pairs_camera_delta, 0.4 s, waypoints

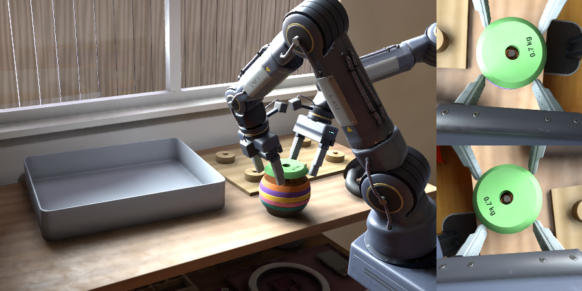R 216 52 1375, -32 94 14, -48 -29 83, 78. L 128 69 1329, 30 82 48, 49 30 -82, 79. Base. Camera 629, 2 -94 -34

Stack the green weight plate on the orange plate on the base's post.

R: position x=-6 y=+13 z=+1 rotation rx=-0.3 ry=-0.6 rz=+1.2 grip=-1 | L: position x=+7 y=+12 z=+7 rotation rx=+0.2 ry=+0.8 rz=-0.9 grip=-2 | base forward=+0 left=+0 turn_left=+0.0
